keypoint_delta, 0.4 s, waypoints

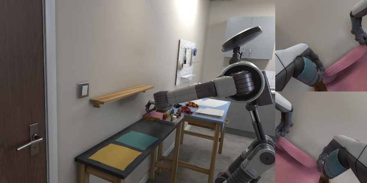R 238 557 2098, -49 86 15, -82 -51 26, 0, tips 22 53 151, 31 69 154, 6 67 153. L 143 560 1926, -40 86 31, 68 51 -53, 0, tips 24 -55 151, 30 -72 153, 7 -62 154. Base. Camera 1437, 1 19 98, 100 -6 0

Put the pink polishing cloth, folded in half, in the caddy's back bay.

R503500497546516485542524487t503520491i498484494m500494497 L503500504535516471533524473t502479490i499512496m500507496 B500500500
